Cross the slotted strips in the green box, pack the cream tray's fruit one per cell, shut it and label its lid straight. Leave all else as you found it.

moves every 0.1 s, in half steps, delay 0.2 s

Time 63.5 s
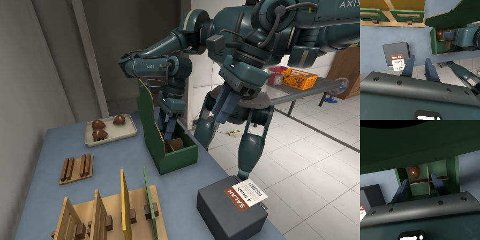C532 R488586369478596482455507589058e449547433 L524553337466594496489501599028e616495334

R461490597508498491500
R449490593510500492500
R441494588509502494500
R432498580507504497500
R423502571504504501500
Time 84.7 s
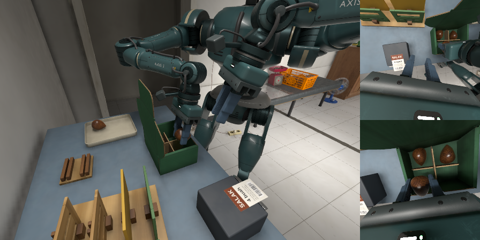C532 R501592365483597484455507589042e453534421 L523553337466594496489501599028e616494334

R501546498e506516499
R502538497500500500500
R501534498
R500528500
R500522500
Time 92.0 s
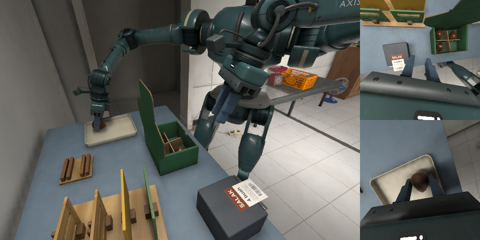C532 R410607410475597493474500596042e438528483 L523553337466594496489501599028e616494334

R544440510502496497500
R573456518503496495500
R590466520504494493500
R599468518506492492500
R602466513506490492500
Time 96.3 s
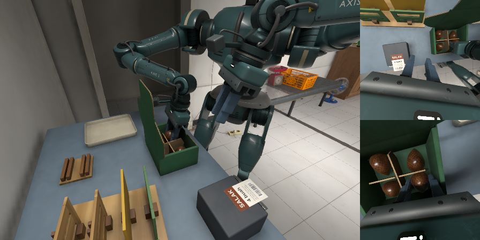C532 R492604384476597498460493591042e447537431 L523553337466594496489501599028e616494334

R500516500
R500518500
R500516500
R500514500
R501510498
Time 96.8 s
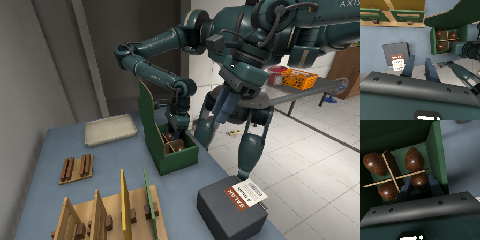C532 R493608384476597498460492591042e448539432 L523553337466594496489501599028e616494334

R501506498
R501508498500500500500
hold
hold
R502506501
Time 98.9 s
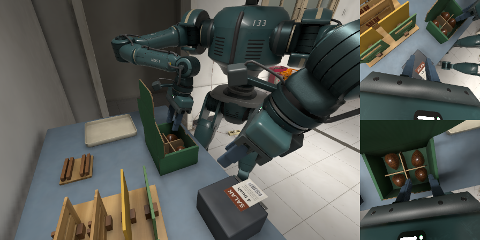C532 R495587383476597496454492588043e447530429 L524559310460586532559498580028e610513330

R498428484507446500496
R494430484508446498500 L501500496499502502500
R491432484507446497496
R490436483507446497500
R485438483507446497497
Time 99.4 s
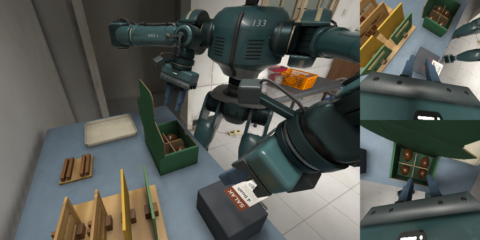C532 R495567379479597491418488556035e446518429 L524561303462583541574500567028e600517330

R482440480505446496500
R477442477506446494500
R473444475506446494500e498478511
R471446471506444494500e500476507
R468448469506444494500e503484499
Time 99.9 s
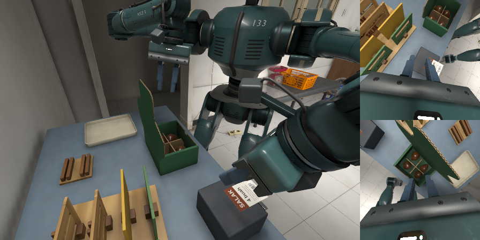C532 R490548373490599487401490503028e445510433 L524561303462583541574500568028e600517330

R465450467504446493500e506482494
R462452463504446493500e509470494
R460454459503448495500e513470487
R462458460502452497500e517472482
R470470470502464497500e515472488
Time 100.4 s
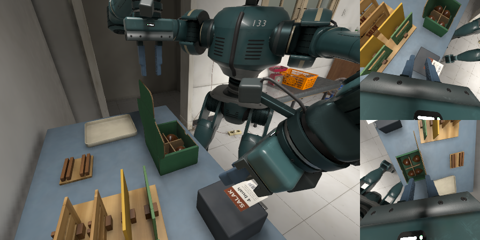C532 R481536365501599489409497458028e446505433 L524561303462583541574500568028e600517330

R479480481501476498500e511480491 L500500500
R490490491500488500500e506492494
hold
hold
hold
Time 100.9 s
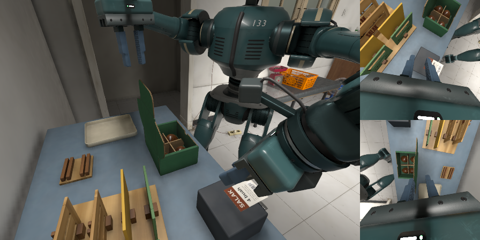C532 R475528358507599492425500434028e449500429 L524561303462583541574500568028e600517330

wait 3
B499500495
B495502483
B490504465
B486506449
B484507439
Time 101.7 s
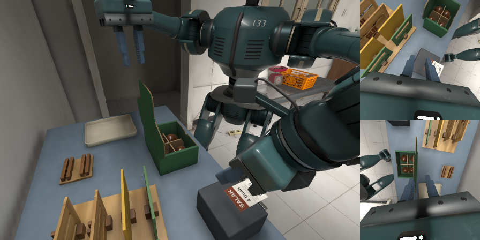C532 R473528360506599492424500435028e450500432 L522561304463583542575500566028e599517330

B483508436
B484507440
B487506449
B491504464
B495502482
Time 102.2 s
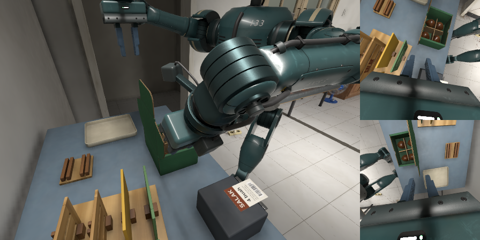C532 R465528388504599491412499453028e457500463 L500561322473583549588500548028e580517331

hold
hold
hold
hold
hold
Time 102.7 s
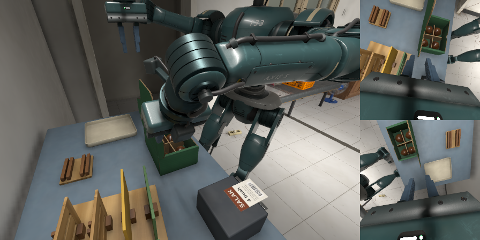C532 R463528396504599490409499459028e460500472 L494561329476583550591500542028e575517332

R501520498
R501546498
R499572497
R499588497500498500500
R502594497
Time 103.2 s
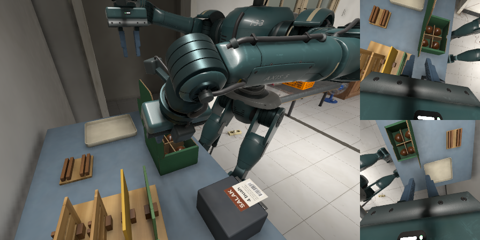C532 R463533396504599490409499459028e460502473 L494561329476583550591500542028e575517332

R502588497500498500500e493538507
R499568497e496526507
R499544497e498516503
R500522500
hold
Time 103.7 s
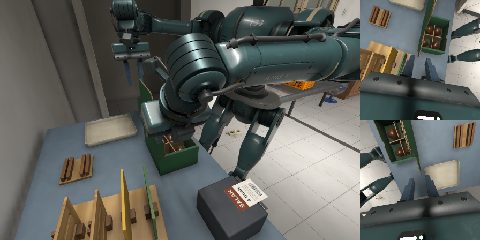C532 R463555395504599491409500458028e457512475 L494561329476583550591500542028e575517332

hold
hold
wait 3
R501520498 L496514509
R504540498 L491530520
R504554498 L488542528
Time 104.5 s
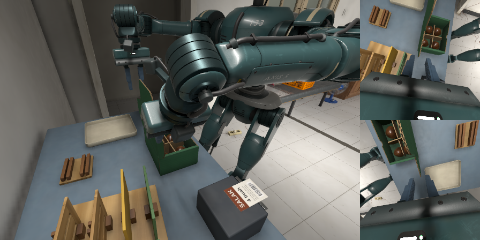C532 R463558395504599490409499458028e457514475 L494561329476583550591500542028e575517332

R502554497 L488542528502498501500
R503546499 L490536522
R502534497500498500500 L494526516
R501518498 L496514509
hold
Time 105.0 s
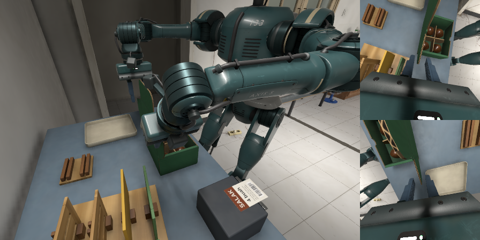C532 R464571395504599491409500458028e457520475 L491570335476583551590500543028e575522332

R500500500
R500500500500500500472 L500500500500500500472
hold
hold
hold
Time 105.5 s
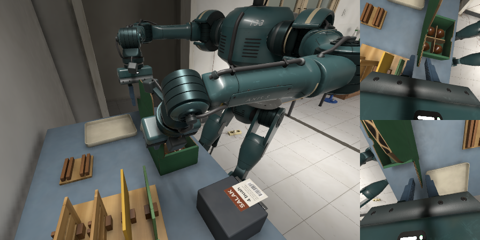C532 R464573394504599491410500457024e457521475 L490572336475583551590500543022e575523332

hold
hold
hold
hold
R503500502498508499500 L503500502501492498500
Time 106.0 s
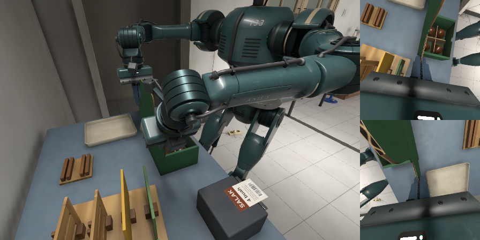C532 R464573394504599491409500457002e457521475 L490572336475583550590501543002e575523332

R508500503498518499500 L507500504499484497500
R511500502500526500500 L511500505499474497500e540490484
R515500503499532502500e498498499 L514500507500468500500e551486481
R517500504499536502500e498494503 L514500512500464500500
R517500504498538499500e499496502 L513500513501462498500
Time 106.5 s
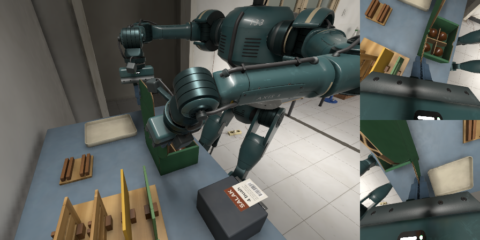C532 R466573395503600491404500471002e457521475 L492572337468583546583500556002e580522330

R516500501498538499500e498498499 L511500512499462497500
R516500498500538500500e502496497 L510500514501464498500
R517500497499538502500 L510500514501464498500
R517500497499538502500 L510500514501462498500
R517500497497536501500 L509500516500462500500e523470498
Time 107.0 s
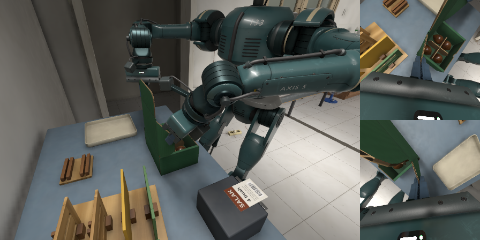C532 R471573396499600490400500510002e457520475 L496572341453582531556501583002e595518326

R518500495498536503500 L508500517500464500500e514470500
R518500495497538505500 L508500517499464502500
R519502493497538505500 L509502518499462502500
R517502492497536505500 L508502520499464504500
R517502492496536507500 L507504519499464504500
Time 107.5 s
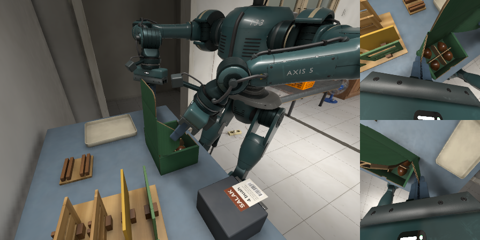C532 R475573395494599490409499540002e457519473 L498572344443581514527502596002e600512326

R519504493493536507500 L505504521498464506500
R520506492492536509500 L505506521499464509500
R520506492489534512500e505492482 L505508521499466512500
R520508492488534514500 L505508521498466513500
R520508492488532514500 L505508521499468516500
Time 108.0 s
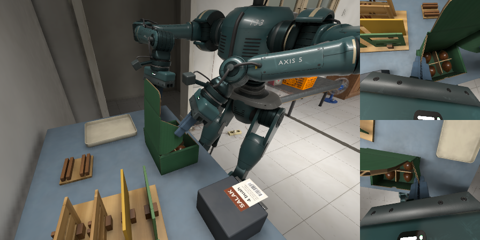C532 R481575393483598488430497571002e459519468 L500574350435576490489504599002e600512326

R520508492487532515500 L505510521500468517500
R520512492484530516500 L505512521499470519500e476536500
R519514493483528518500 L505514521498472521500
R518516495484524520500 L507518519499476523500
R516516494484520520500 L508518517498480525500
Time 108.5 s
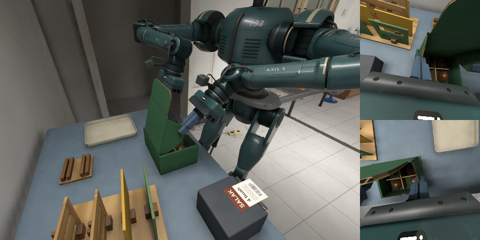C532 R486577391466593483455500589002e461520461 L502577355429563467459501591002e595523326

R515518496484514520500 L509518516496488524500
R514520500486508524500 L508520513494494523500
R513522502487502527500 L509524511490498525500
R513526502486500532500 L510526509488500528500e505548511
R512528503488500533500 L510528509487500530500e504548512
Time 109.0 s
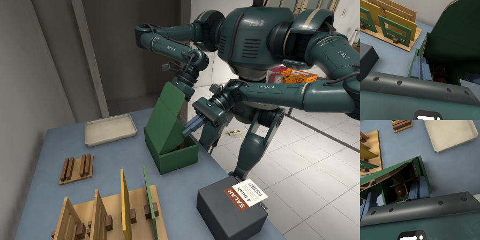C532 R490582391448582477466506594002e464523455 L504581358422545456449495586002e593534327

R511526502489498531500 L509528508487502527500
R507520500490498525500 L507522507488502521500
R506512499493498517500e516506477 L506516506493502514500
R501506498
L499506504497502501500
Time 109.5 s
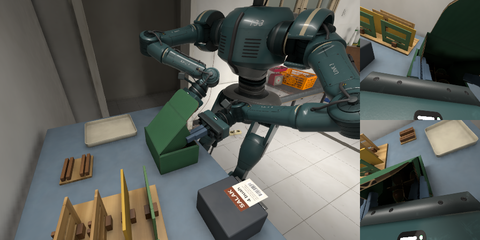C532 R492588392430564468465508593002e469529447 L506587359414519452450492586002e595546330

R499500497501498503500
hold
hold
R499500497502498501516
hold
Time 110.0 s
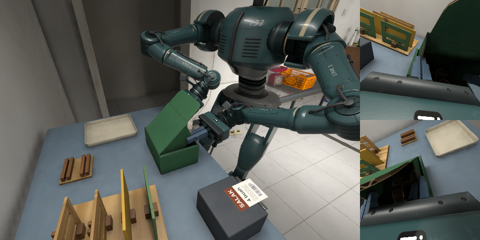C532 R492589392429562468465509593002e470529445 L506588359414517452450492586002e594548331

hold
hold
R502498501
R517486507
R530472516e512480482
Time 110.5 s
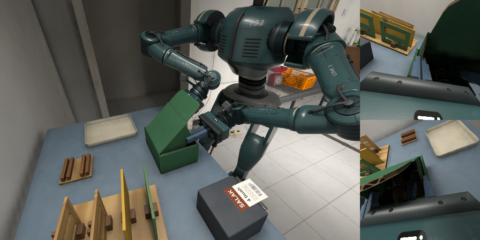C532 R492589392429562467464508593018e470529445 L506588360414517452451493587002e594548331

R532462531e511454481
R523460544e507436486 Le501500498
R505464554e499430502
R491470552501498498540e489440519
R494476527505492496540e486456524
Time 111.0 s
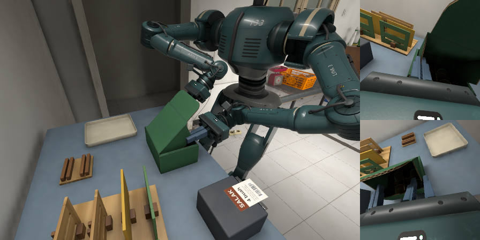C532 R499580400429562467464508593018e472520442 L506588360413517453451493587002e594548331

R506480494508484491540
R517478463513472485540
R527470449516460480540
R531460454516454477540
R531454465516450477540
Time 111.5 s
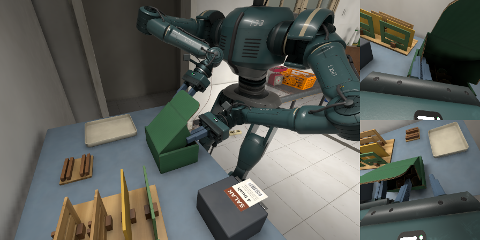C532 R500574400440570461450505586051e469508448 L506588360413517453451493587002e594548331

R525452481516448477540e475466573
R519452489515446478533
R513456492513446480500
R507464493515446481500
R499472490514444483500
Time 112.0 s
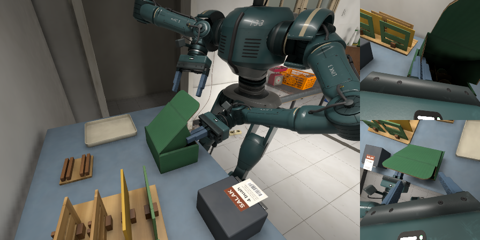C532 R507561394478585452417509554096e463499465 L506588360413517453451493587002e594548331

R493480486514444483500
R487490477514444486500
R479500467514444486500
R471510457516444487500
R464520447516444487500
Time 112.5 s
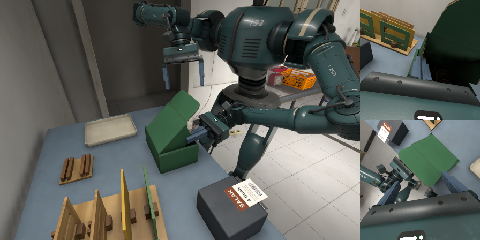C532 R505555388518592464402521504107e459505474 L506588360414517453451493587002e594548331

R459526439515446488500
R457530435512452489500
R465526448509464494500
R477518465505476496500
R487508484503488499500
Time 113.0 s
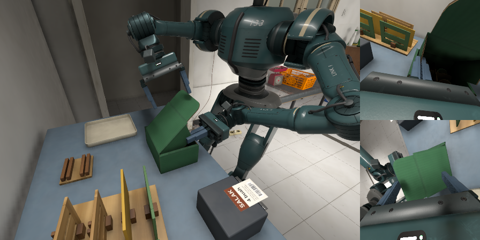C532 R496561374539591488412533467107e463514457 L506588360414517453451493587002e594548331

R494504494
hold
hold
R505518503e497504505
R510538507e496510507
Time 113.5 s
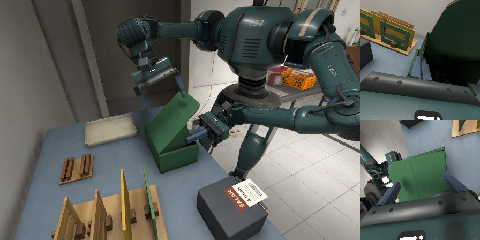C532 R493562370541591493415535460107e467516450 L506588360414517453451493587002e594548331

R518550510
R520552509
R516554506
R505560503
R492556497
